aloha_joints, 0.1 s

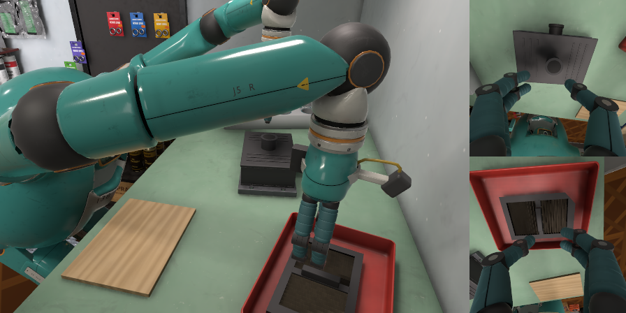R joints 146 64 -100 52 112 -101 124, 645 -322 108, 0 0 -100, -29 -96 0, 40, tips 0 -29 145, 12 28 147, -12 28 147. L joints 153 44 -88 66 -58 104 -27, 549 37 159, -5 -2 -100, 12 -99 1, 54, tips 0 36 145, 12 -36 146, -12 -35 147. Torso joints 282. Base. Camera 587 -649 402, -14 87 -47, 99 17 1
[2.675, 0.766, -1.545, 1.149, -1.017, 1.807, -0.463, 0.43, 0.000, 0.036, 0.145, 0.012, -0.036, 0.146, -0.012, -0.035, 0.147, 2.542, 1.125, -1.746, 0.905, 1.963, -1.768, 2.162, 0.31, 0.000, -0.029, 0.145, 0.012, 0.028, 0.147, -0.012, 0.028, 0.147, 0.282, 0.000, 0.000, 0.000]

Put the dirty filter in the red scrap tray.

[2.724, 0.878, -1.558, 1.316, -0.964, 1.800, -0.400, 0.43, 0.000, 0.037, 0.145, 0.012, -0.035, 0.146, -0.012, -0.035, 0.147, 2.602, 1.241, -1.744, 1.037, 1.957, -1.812, 2.191, 0.30, 0.000, -0.028, 0.145, 0.012, 0.027, 0.147, -0.012, 0.028, 0.146, 0.282, 0.000, 0.000, 0.000]
